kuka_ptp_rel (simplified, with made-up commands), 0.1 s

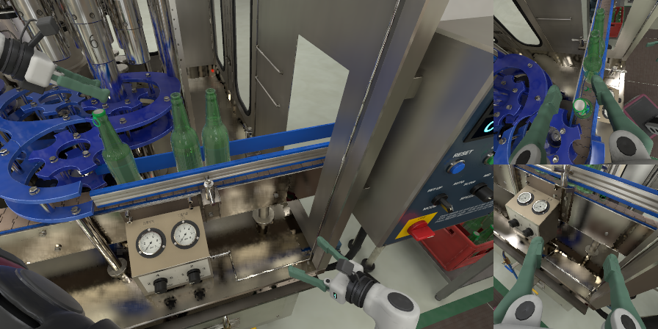R joints 18 -6 49 -101 58 -108, 473 57 981, 31 91 -29, 95 -32 0, 100. L joints 8 93 44 -49 79 -65, 427 582 1323, 68 -31 -66, -37 -93 5, 52. Torso joints 933. Head 29 43. Camera 122 40 1591, 64 35 -68, 48 -88 0

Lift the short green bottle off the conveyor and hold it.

R: PTP_REL {A1 0.03, A2 0.03, A3 -0.06, A4 0.06, A5 0.01, A6 -0.03}
L: PTP_REL {A1 -1.20, A2 -0.52, A3 -2.60, A4 2.82, A5 2.14, A6 -4.97}
